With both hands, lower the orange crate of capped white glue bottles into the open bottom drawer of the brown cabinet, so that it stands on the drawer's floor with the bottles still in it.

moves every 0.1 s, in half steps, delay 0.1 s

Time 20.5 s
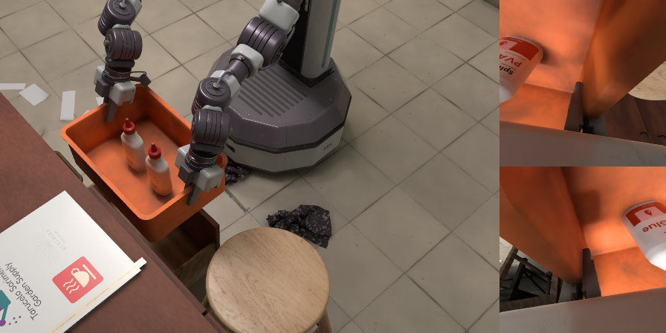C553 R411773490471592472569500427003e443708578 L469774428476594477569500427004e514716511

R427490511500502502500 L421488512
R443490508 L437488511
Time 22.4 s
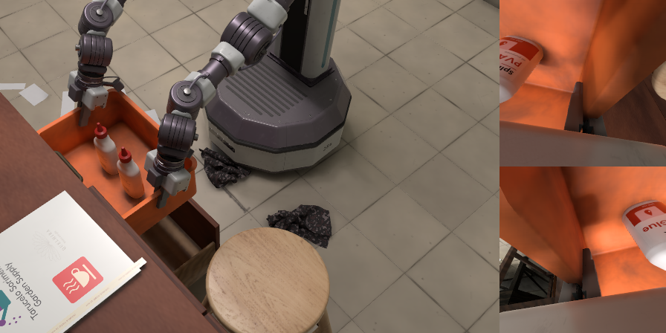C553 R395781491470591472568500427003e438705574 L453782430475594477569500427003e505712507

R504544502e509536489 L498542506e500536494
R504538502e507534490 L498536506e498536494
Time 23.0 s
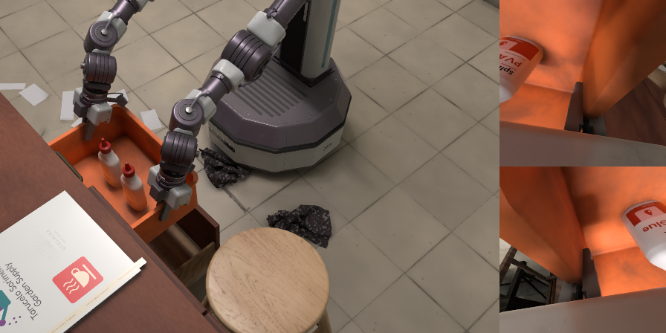C553 R395795491470591472568500427003e439718574 L453796430475594477569500427003e505725507

R504536502e505538492 L498532506e498538496
R504534502e505538492 L498532506e498538496
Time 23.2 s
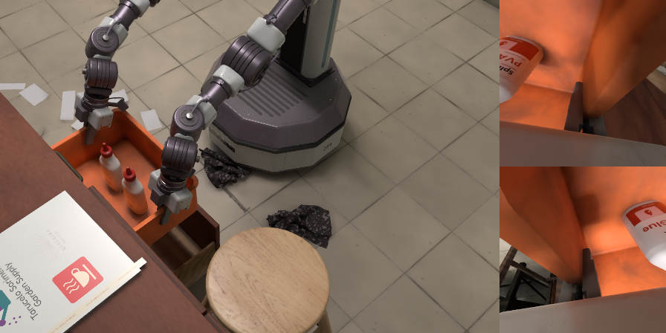C553 R395800491470591472568500427003e439722574 L453801430475594477569500427003e505729507

R504534504e505538492 L496532506e498538496
R504536502e505536492 L498534506e500538496
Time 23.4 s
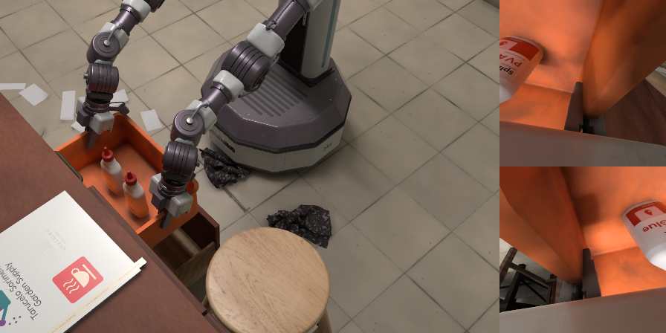C553 R395804491470591472568500427003e439727574 L453805430475594477569500427003e505733507

R504536502e507536490 L498534506e498538496
R504536502e507536490 L498534506e498536496
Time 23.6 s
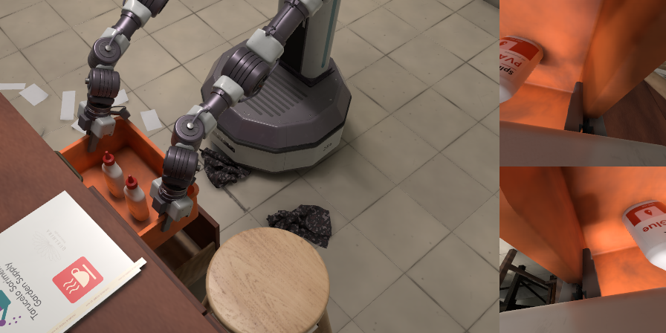C553 R395808492470591472568500427003e439731574 L453809430475594477569500427003e505738507

R502530502e502536494 L496528506e498536496
R502534502e505536492 L496530506e498536496
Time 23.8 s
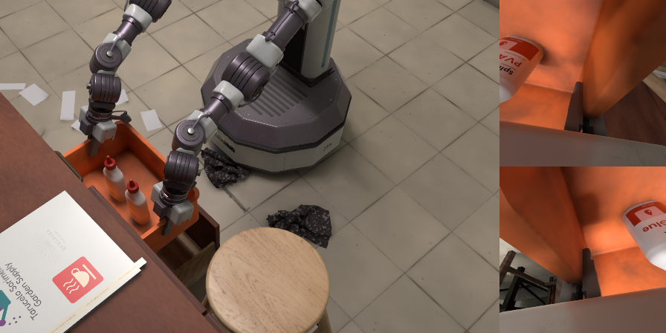C553 R395813491470591472568500427003e439735573 L453814430475594477569500427003e505742507

R504536502e505536492 L498532506e498538496
R504538502e505538492 L498534506e500538496
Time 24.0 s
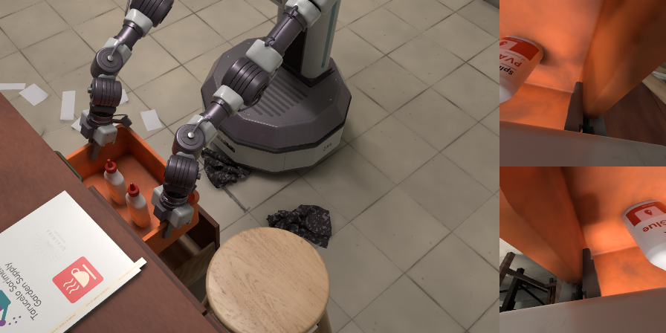C553 R395817492470591472568500427003e439739574 L453818430475594477569500427003e505746507

R504532502e502538494 L496530506e498538496
R502536502e505538492 L496534506e498538496
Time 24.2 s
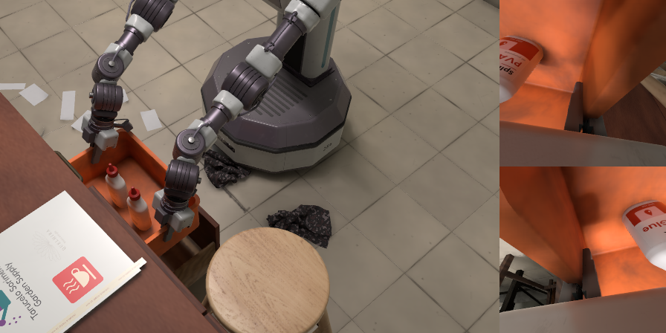C553 R395821491470591472568500427003e439744573 L453822430476594477569500427003e505750507

R502536502e505540492 L496534504e498540496
R504540502e507540492 L498538506e500542496
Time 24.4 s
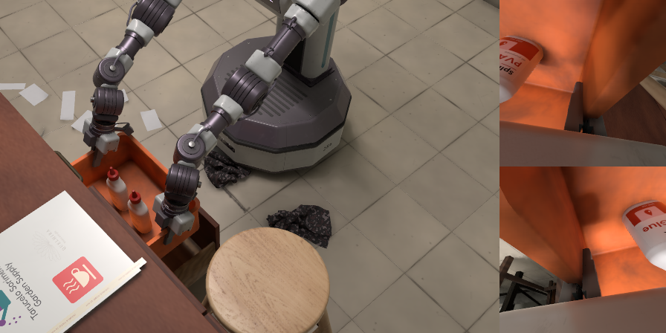C553 R395825492470591472568500427003e439748574 L453826430475594477569500427003e505755507

R504532502e504538494 L498530504e500540498
R504532502e504536494 L498528506e498538498
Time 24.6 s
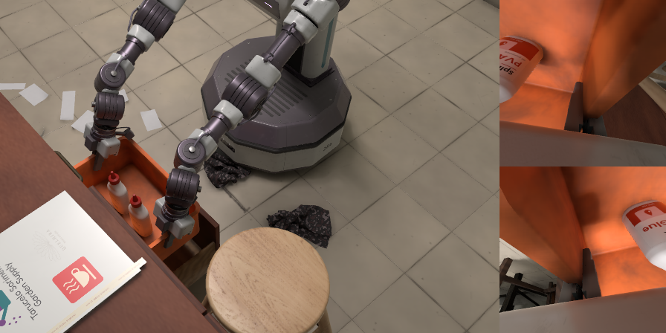C553 R395830492470591472568500427003e439753573 L453831430475594477569500427003e505759507

R502534502e505536492 L496530504e498536496
R502536502e505538492 L496534506e498538496
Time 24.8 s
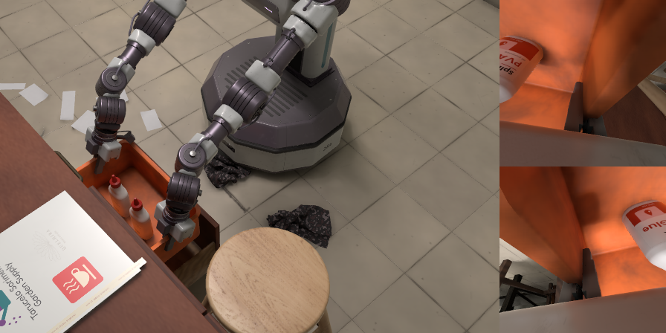C553 R395834492470591472568500427003e439757574 L453835430475594477569500427003e505763507

R504538502e505538492 L498536504e498538496
R504532500e504540494 L498530504e498540498
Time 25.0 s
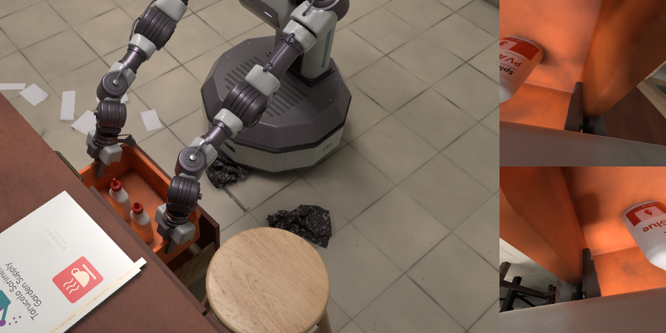C553 R395839492470591472568500427003e439761573 L453839430475594477569500427003e505768507

R502534502e504540494 L496530504e498540498
R502538502e504540494 L496534506e500540498
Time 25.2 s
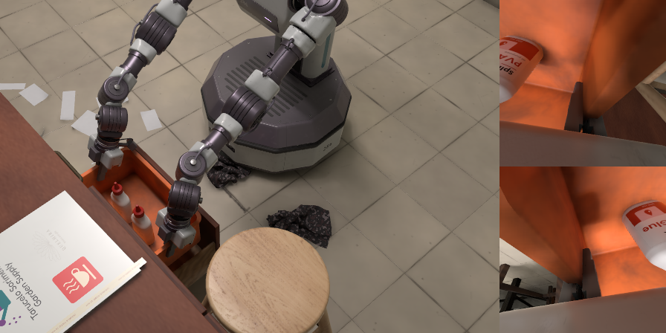C553 R395843492470591472568500427003e439765573 L453844430475594477569500427003e505772507

R502538502e505538492 L498536506e500538498
R504534502e505536492 L498532504e500538498
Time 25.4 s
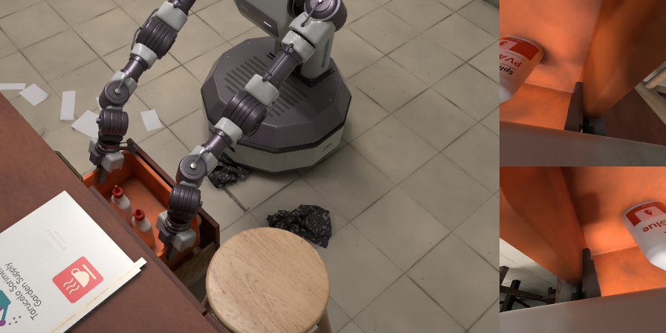C553 R395847492470591472568500427003e439770574 L453848430475594477569500427003e505776507

R504532500e505536492 L496530504e498538496
R502534500e502540494 L496530504e498540498
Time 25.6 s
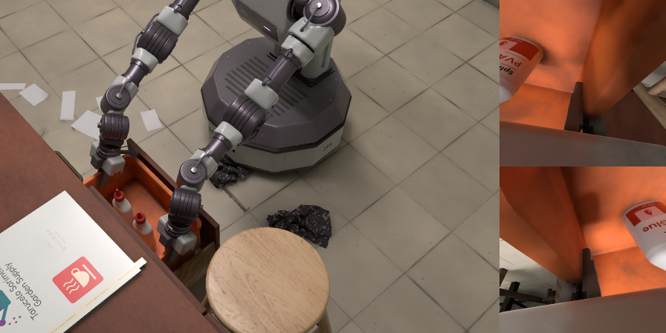C553 R395851492470591472568500427003e439774573 L453852430475594477569500427003e505780507

R502544498e502554502 L496536502e498546502
R502544502e502550500 L498540506e500546500
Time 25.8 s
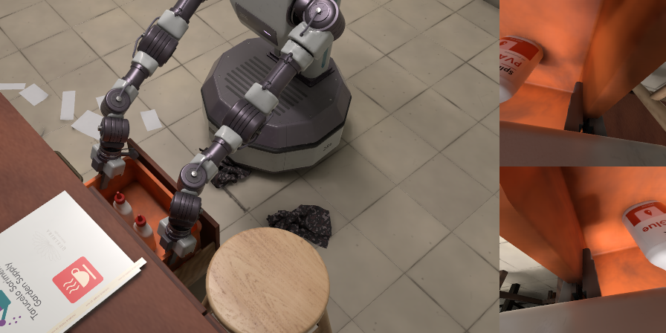C553 R395855492471592473568500427003e439777573 L453856430475594477568500427004e505784506

R502536500e504542496 L498534504e500540496
R502532500e502544500 L498528504e498538498
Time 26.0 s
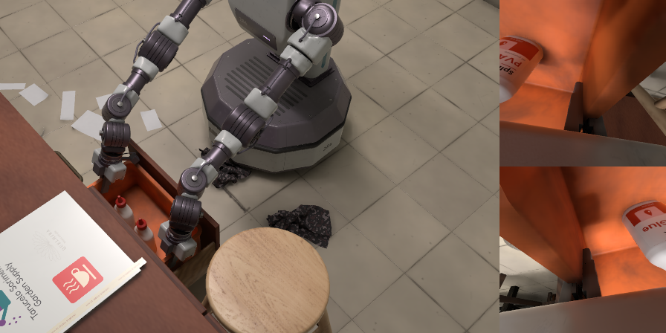C553 R395860492471592473568500427003e439782573 L453861430475594477568500427004e505789507

R502524498e498546504 L498520504e498540500
R502518500e498536502 L498514506e498532500
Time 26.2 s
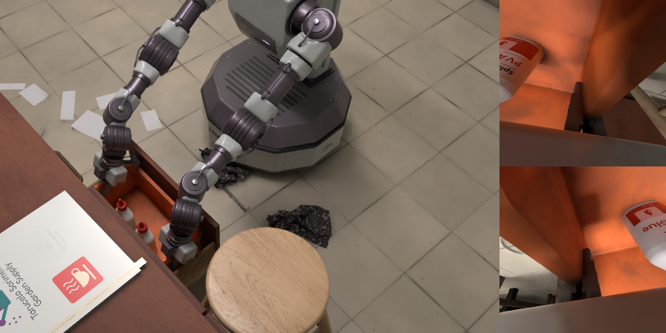C553 R395864492471592473568500427003e439786573 L453865430475594477568500427004e505794507

R502510500e500522500 L498506504e498518498
Re502510498 Le498504496
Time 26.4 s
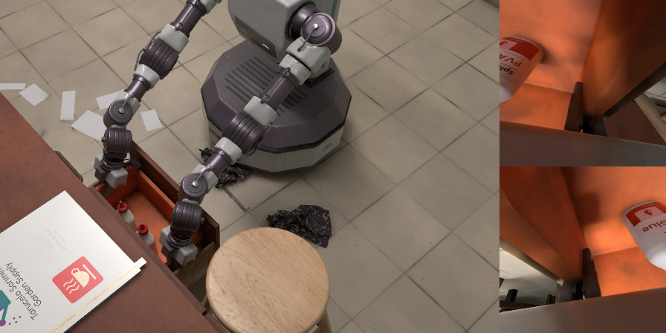C553 R395866492471592473568500427003e438790574 L453867430475594476569500427003e505798507

R502496500 L498494504
hold
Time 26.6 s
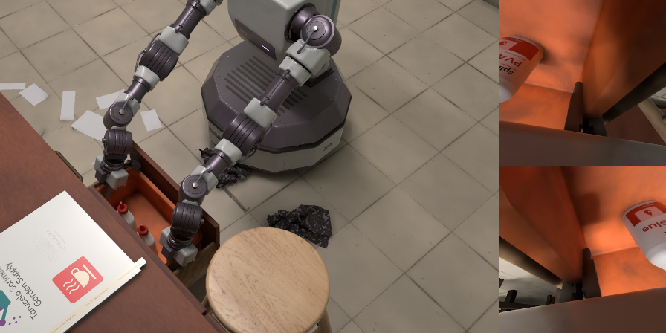C553 R395867492471592473568500427003e438792574 L453868430475594476569500427003e504799507

hold
R502506500 L496502504
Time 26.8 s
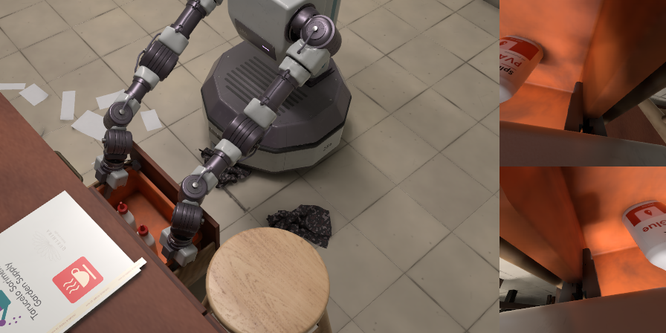C553 R395867492471592473568500427003e438792574 L453868430475594476569500427003e505799507

R502516500 L496512506
R502516502 L498514506
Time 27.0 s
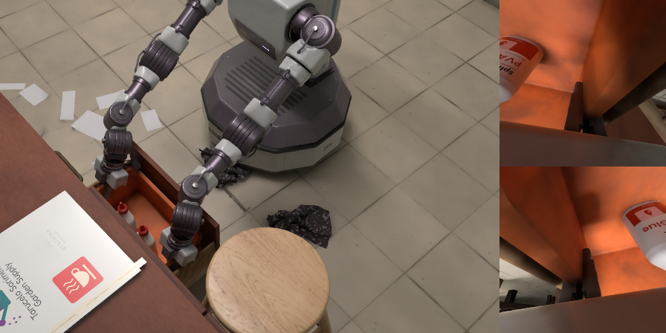C553 R395868492471592473568500427003e439792574 L453869430475594476568500427003e505799507

R502508500 L498506506
R504506502 L498502506
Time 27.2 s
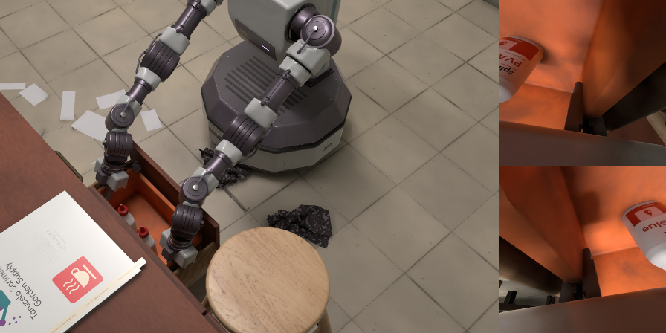C553 R395870492470591472568500427003e439792573 L452871430474594476569500427004e505799507

R504506504 L499502508
hold
